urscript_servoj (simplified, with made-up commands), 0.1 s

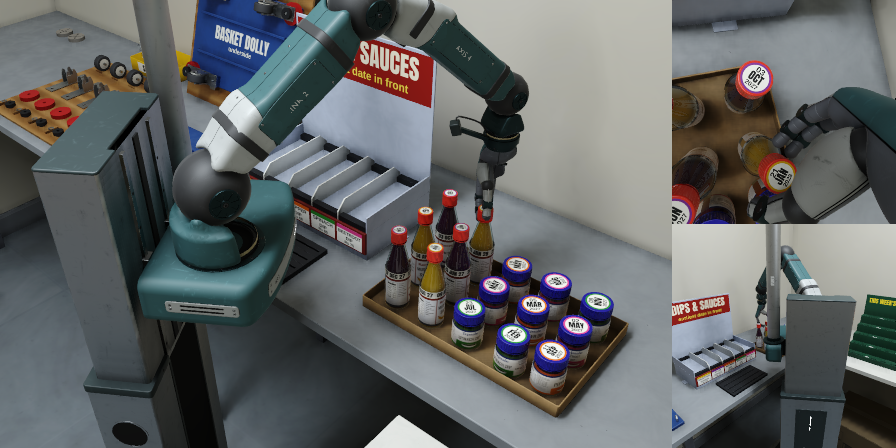R joints -37 43 89 48 -53, 482 294 165, 0 -60 -80, 0 80 -60, 51, tips 15 14 125, 24 80 125, 7 80 126. Torso joints 742. Base. Camera 390 -868 963, -14 80 -58, 99 15 -3
servoj([-0.6433, 0.7461, 1.5555, 0.8419, -0.9297])
rq_move(121)
set_thumb([0.015, 0.014, 0.125])
set_index([0.024, 0.080, 0.125])
set_middle([0.007, 0.080, 0.126])
set_torso([0.742])
set_base([0.000, 0.000, 0.0000])

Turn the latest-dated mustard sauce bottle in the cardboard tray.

rq_move(143)
set_thumb([0.015, 0.017, 0.125])
set_index([0.024, 0.075, 0.125])
set_middle([0.007, 0.074, 0.126])
